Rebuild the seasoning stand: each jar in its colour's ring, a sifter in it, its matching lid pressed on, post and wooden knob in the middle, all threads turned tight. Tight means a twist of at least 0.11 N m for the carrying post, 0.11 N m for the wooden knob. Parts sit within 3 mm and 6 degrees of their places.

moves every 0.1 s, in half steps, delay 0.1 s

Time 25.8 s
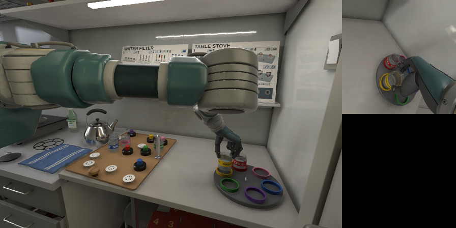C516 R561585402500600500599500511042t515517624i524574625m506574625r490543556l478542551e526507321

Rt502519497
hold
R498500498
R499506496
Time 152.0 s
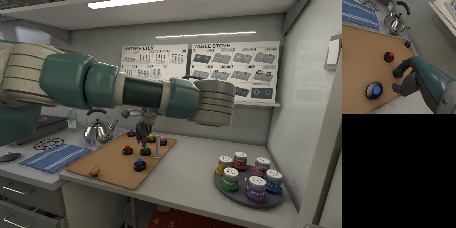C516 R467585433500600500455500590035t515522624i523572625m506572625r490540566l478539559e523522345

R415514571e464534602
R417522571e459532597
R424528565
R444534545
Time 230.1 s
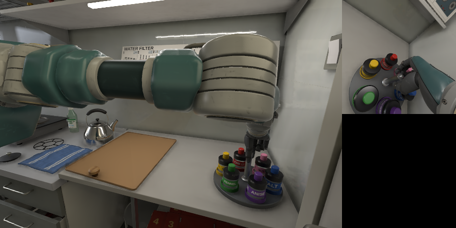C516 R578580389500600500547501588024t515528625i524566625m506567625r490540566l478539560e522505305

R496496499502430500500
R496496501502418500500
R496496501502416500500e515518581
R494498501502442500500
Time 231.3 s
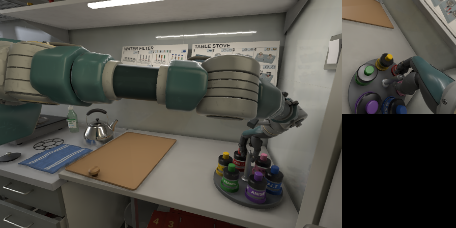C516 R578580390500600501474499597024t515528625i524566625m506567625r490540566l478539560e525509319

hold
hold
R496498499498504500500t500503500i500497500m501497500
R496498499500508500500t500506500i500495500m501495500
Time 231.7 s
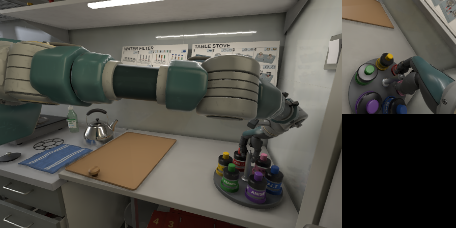C516 R578581390500600500475500597023t515528625i524566625m506566625r490540566l478539560e525509319

R496496499500510500500i500495500m500495500
R495496497500512500500t500501500i500495500m500495500
R496496501500522500500i500495500m500495500
R496498499500536498500i500495500m500497500
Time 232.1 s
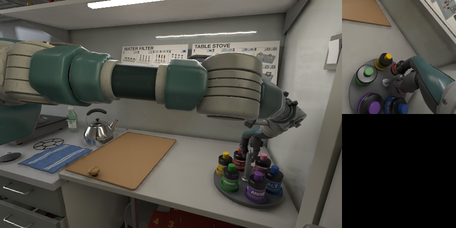C516 R578580390499600500482500598016t514530625i524560626m507561626r490540566l478539560e525509317

R495500497500552498500t501506498i500499499m500499499
R497500495500566500500t502514496i499497498m499497498r500500498l501501498
R497498496500572500500t502517495i499495498m499494497r500500497e490494461
R498498498500570500500t502514496m499492497r500500497l501500497
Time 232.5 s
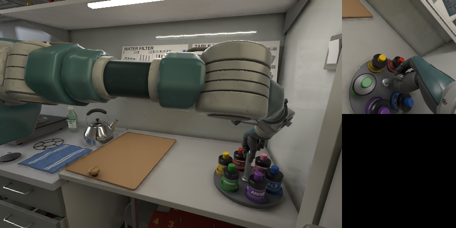C516 R578581390500600500520500598013t515532624i524559625m506561625r490540565l479539558e523506309

R496498499500566500500t502512497i499493498m500492497r500500497l501500498
R496498499500564500500r500500497l501500498
R496498499500566500500r500500497l500500498
R496498499500568500500t502514495m500492496r500500497l500500498
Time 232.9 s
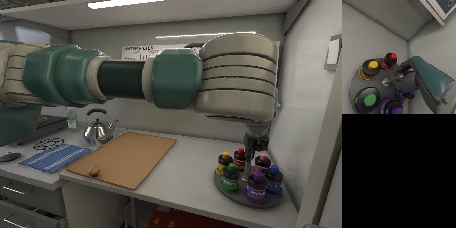C516 R578581390500600500560500580012t514533624i524558625m506561625r490540561l479540556e522505304

R496498499500570500500t502516495i498492497m499490496l500500498
R496498499500576498500t502518494i498491497m499490495r500501497l500501498
R496498499498592498500l500501498
R498498498498606500500
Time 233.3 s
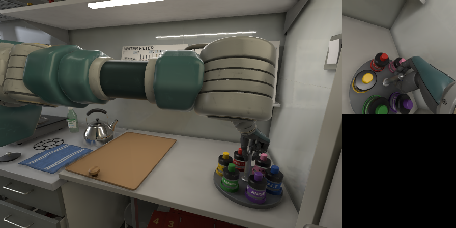C516 R578581390500600501591500541011t514533624i524558625m506561625r490541558l479540553e522505306

R498498498498612500500r500501499l500501499e517520580
R496496499498614500500
R496496499498614498500e509516602
R495498497500612498500t503517494i497491496r499501499l500501499
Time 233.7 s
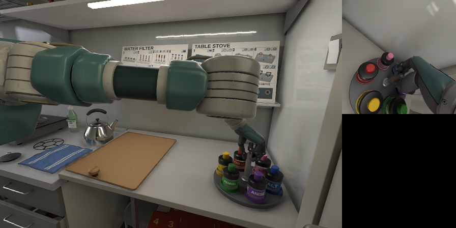C516 R578581390500600501590500457011t514533624i525558625m506560625r490542557l478541551e526510324

R495496497498612500500
R495496497498612500500
R493496497498612500500t502513496i498492497m500493497r500501500e482520616
R491498498500596498500t501511497i498493498
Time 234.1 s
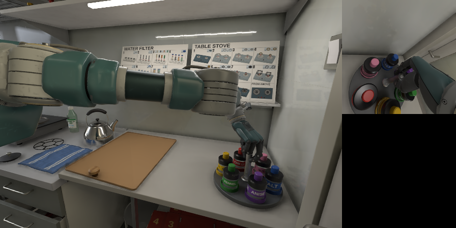C516 R578581390500600500534500406011t515533624i524559625m506560625r490542556l478542551e524514345

R491496498500556500500t501513496i498491497m500492497
Rt501515495i498490497
Rt500517494i498489496m500491496
hold
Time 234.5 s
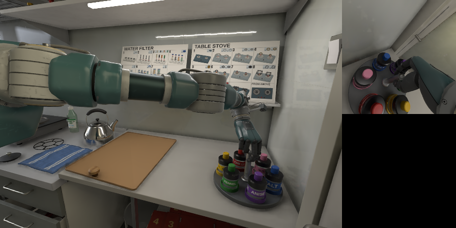C516 R578581390500600500509500400011t516533624i524559625m506559625r490543556l478542551e523515352

R495496497500500500500
hold
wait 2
R495498497500500500500
hold
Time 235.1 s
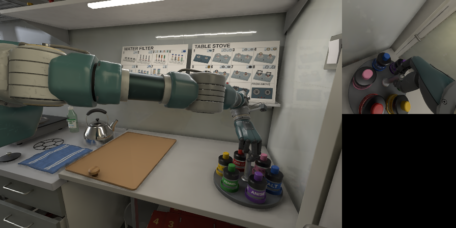C516 R578581390500600500509500400011t516533624i524559625m506560625r490543556l478542551e523515353

hold
hold
hold
R493496497500492500500t499510497i499494498m500495498
R493498497500486500500t500501500i500499500m500499500
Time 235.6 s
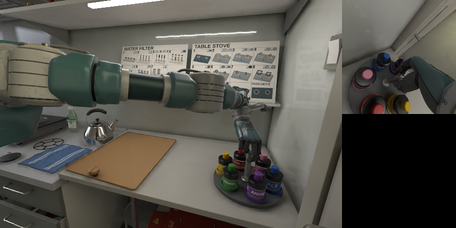C516 R578581390500600499509499400012t516533624i524559625m506560625r490543556l478542551e523515353

R493498497500474500500t500499500i500501500m500501500
R494498499502458500500t499499500i500502500m500502500
R496498499502428502500t499498500m500502500
R497498496500402502500t500498500i499501500m500503500
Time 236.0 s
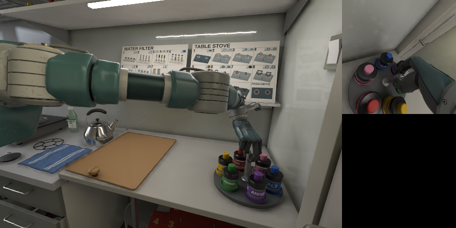C516 R578581390500600500536500407017t516531625i525563626m506562625r490543556l478542551e525514344

R497500496500388500500t500496500i499504500m500504500r500499502l500499501
R498500498500386500500i499505499m500504500r500500504l501497503
R498498500502388500500i500503500r500499504l501498506
R498498500502388502500i500501500r500498506l501499504
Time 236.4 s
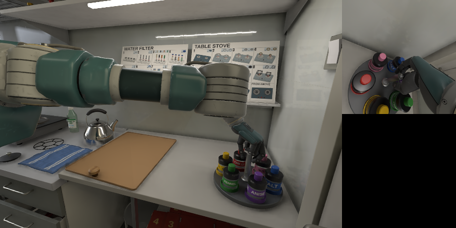C516 R578581390500600500591500459025t516527625i524567625m506566625r490542560l478540554e526510324

R498498498502388502500r500498505
R497496496502390500500r500498503l500500502
R497496496502398500500r500500502
R498496498502408500500r500500502l500500502
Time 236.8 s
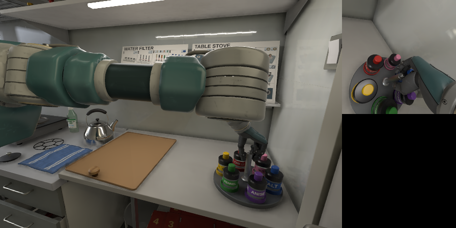C516 R578581389500600499594500533025t515527625i524567626m506566625r490540565l478540557e523506308

R500498500502416502500
R500498500502426502500l500500501
R502498498502434500500
R500496498502436500500l501500501
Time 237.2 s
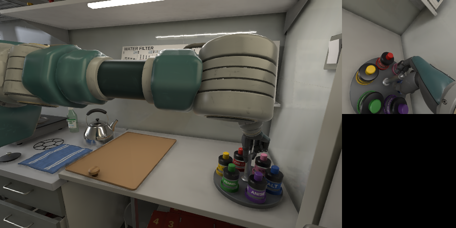C516 R578581390499600499565501576025t516527625i524567626m506566625r490540566l478540559e522505304

R498496498502436500500
R496496501502436500500
R496498501500436500500
R496498499500430500500
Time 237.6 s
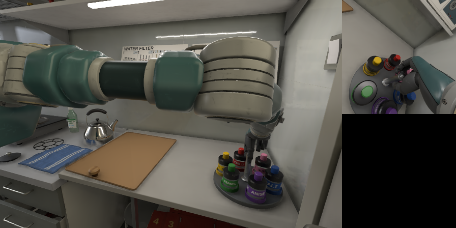C516 R578581390500600500532500595025t515527625i524567626m506566625r490540566l479540559e522506306

R496498501500418500500l500499500
R496496501502416500500e515520579
R494494501502442500500
R494494499502474500500
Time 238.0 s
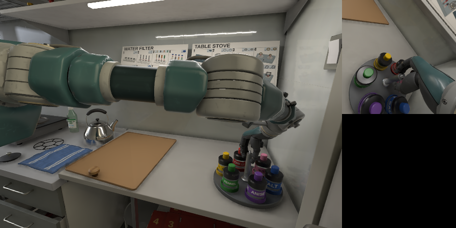C516 R578580390500600500477500597025t515527625i524567626m506566625r490540566l479539559e525509319

R495498495
hold
hold
R496498501500504500500t500506500i500494500m500495500
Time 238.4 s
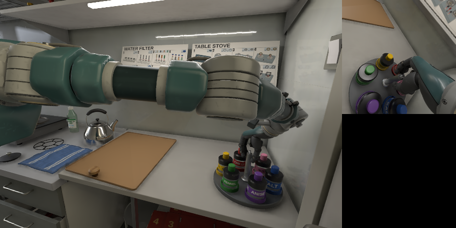C516 R578580390500600500474499597025t515527625i524567626m506566625r490540566l479539559e525509319

R496498499500508500500
R497498496500510500500t499505500i500494500m500495500
R497498496500512500500t499500500i500494500m500495500
R496498499500522498500i500494500m500497500
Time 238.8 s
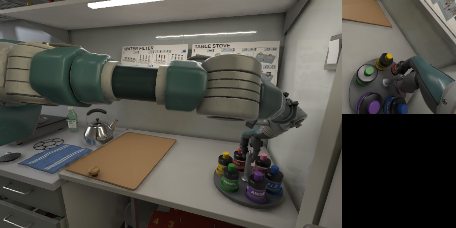C516 R578580390499600501480499598015t515530625i524560626m506561626r490540566l479539559e525509317

R496498499500536498500t500506498i499498499m500498499
R497500496498552500500t502515496i499497498m500496498r500500498l500501498
R497500496498566500500t503517495i499496498m500495497r500500497l501500497
R497498496500572500500i499495498r500500497l501501497
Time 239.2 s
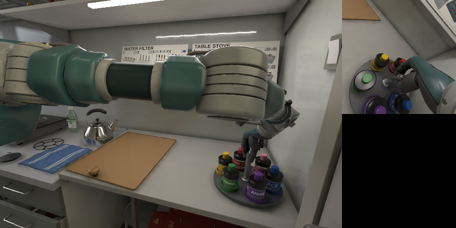C516 R578581389499600499513501599012t515533624i524559626m506561626r490540564l479539558e523507310

R496498499502570498500t502513496i498494498m499493497r500500497l501501497
R496498499500566500500r500500497e494498479
R496498499500564500500r500500497l500500498
R498498498500566500500
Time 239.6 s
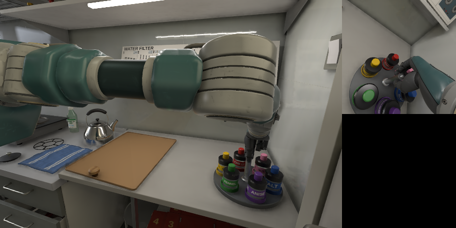C516 R578581390500600500556500583012t515533624i523560625m506561625r490540561l479540554e522505304

R496498499500568500500r500501497l500500498
R496498499500570500500
R498498498500578498500t502513496i499492497r500501498l500501498
R498498498500592498500t502515495m500492496r500501498
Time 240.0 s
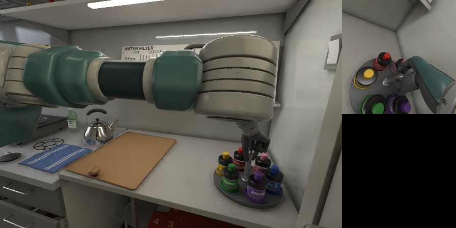C516 R578581390500600500588500547012t515533624i524560625m506561625r490541558l479540552e522506306

R498498498498606498500t503517495i499491497m500491496
R498498498500612500500t502515495i498492497m500492496r499501499l500501499
R498496498500612500500t502516495i498491497m500491496r499501499e515514591
R495496497500612500500t502517494r500502499
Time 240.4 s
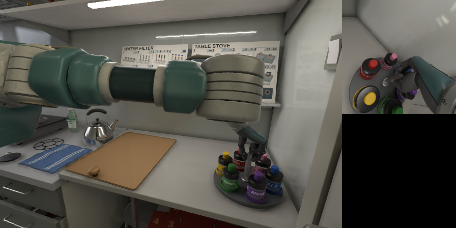C516 R578581390500600501597500475012t515533624i524559625m506560625r490542556l478542551e525510319

R495496497498612498500
R495498497498612498500
R495496497498612500500e489520611
R495498497500612500500
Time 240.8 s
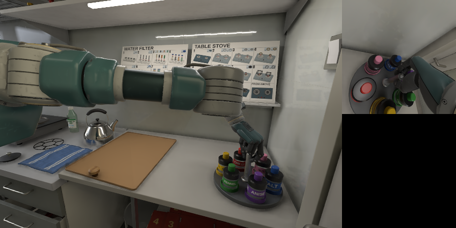C516 R578581390500600500560500420012t515533624i524559625m506560625r490543556l478542551e526512334

R493498497500594500500
R491498496498556500500
hold
hold
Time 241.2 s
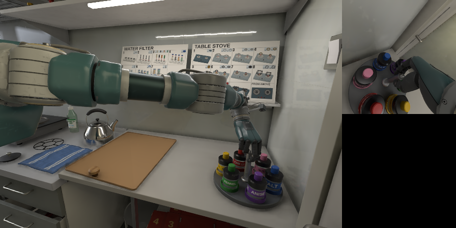C516 R578581390500600500509500400012t516533624i524559625m506560625r490543556l478542551e523516352

hold
R495496497500500500500
hold
hold
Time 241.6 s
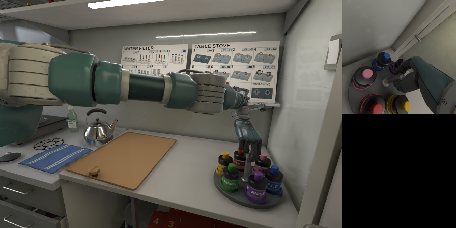C516 R578581390500600499508499400011t516533624i524559625m506560625r490543556l478542551e522516353

hold
R493498497500494500500t500512497i498493498m500495498
R493498497502488500500t500504499i499498499m500498499
R493498497502474500500t500499500i500501500m500501500
R495498497500456500500t500499500i500501500m500501500
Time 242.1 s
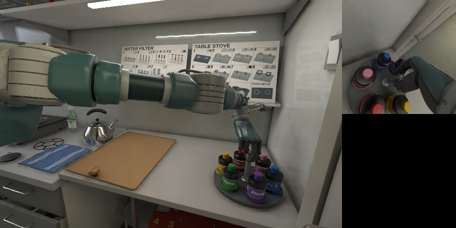C516 R578581390500600500513500401013t517532624i524561626m506560625r490543556l478542551e523515350

R496498499500428500500t499498500i500501500m500502500
R498498498500402500500t499498500i500502500m500503500
R498500498500390502500t499496500i500504499m500505500r500499502l500499501
R497500496500388502500i499504499r500498504l500498504
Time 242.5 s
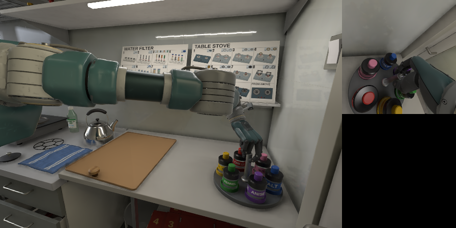C516 R578581390500600500561499421019t516530625i525564626m506563625r490543556l478542551e526513334

R498498498502388502500i499503500r500497505l501497504
R498498498502386500500i499501500r500499506l501499505
R498498498502388500500t499500500
R498498498502390500500i500499500r500500504l500500503
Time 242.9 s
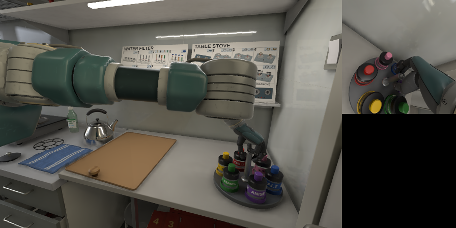C516 R578581390500600500597500477025t516527625i524567625m506566625r490540561l479539555e525510319

R498496498502398502500
R498496498502406502500l500500502
R500496498502416502500r500500501
R500496498504428499500
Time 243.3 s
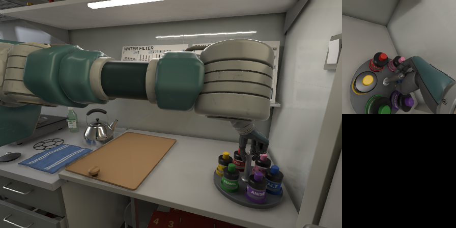C516 R577581390499600499584501554024t515527625i524566625m506566625r490540565l478539559e522505305

R502496498502436500500
R500498498502438500500
R498498500502436500500
R498498498502436500500
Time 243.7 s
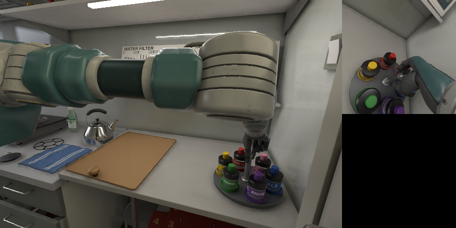C516 R578581389500600500552500585024t515527625i524566625m506566625r490540566l478539559e522505305

R496496499500436500500
R496496501500432500500
R494496501500420500500
R496496501502414500500e515522579
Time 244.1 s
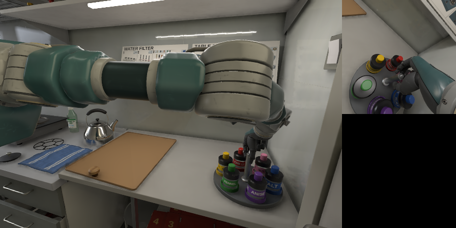C516 R578581389500600499516501599024t515527625i524566625m506566625r490540566l478539559e523507309

R494496501502438500500
R496496501502472500500
R495498497
hold
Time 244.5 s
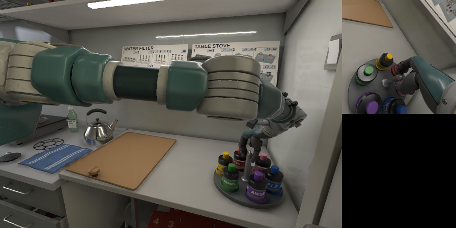C516 R578581390500600500474500597024t515527625i524566625m506566625r490540566l478539559e525509319

hold
R496498499500504500500t500506500i500495500m500495500
R496498499500508500500
R496498499500510498500t500505500i500495500m500495500
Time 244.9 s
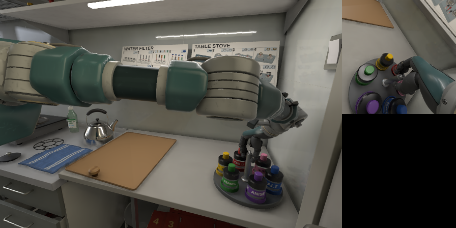C516 R578581390499600500476500597019t515529625i524564625m506564625r490540566l478539559e525509318

R496498499500512500500t500500499i500495500m500495500
R496498499500522500500i500495500m500495500
R496498499500534500500i500494500m500500499
R495498497500546498500t501507499i500499499m500499499
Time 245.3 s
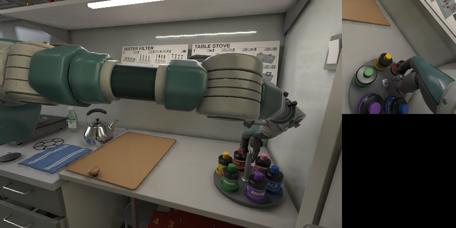C516 R578581390499600500485500599015t514529624i524559626m506560626r490540566l478539559e525509316

R497498496500556500500t502515497i499497498m500496498r500500498l501500498
R497498496500562500500t502516496i499496498m500493498r500500497
R498498498500560500500t502513496m499492497l501500497
R496498501500540500500i498493498r500500497
